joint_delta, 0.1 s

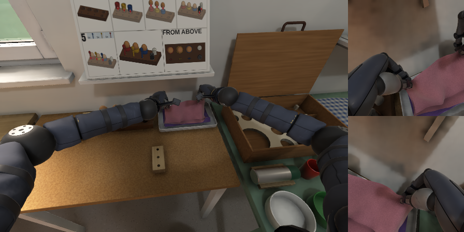R joints 55 50 -65 90 -150 40 -121, 685 -262 115, 33 16 -93, 94 -4 33, 0, tips 15 46 125, 16 58 127, 7 45 63, -10 43 56, -22 41 51. L joints 75 11 -96 75 21 -44 94, 673 -100 116, 27 -36 -89, -94 11 -33, 0, tips 15 -44 125, 17 -56 127, 6 -45 63, -10 -43 56, -22 -42 51. Torso joints 664. Base. Head -12 46. Camera 129 -17 616, 68 -14 -72, -21 -98 0

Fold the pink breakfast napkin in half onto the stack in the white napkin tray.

R503495496488508496493500t503524490i505474489m500499501r500499500l500500500 L498493500482507505496501t502474489i503526488m500500500r500500500l500500500
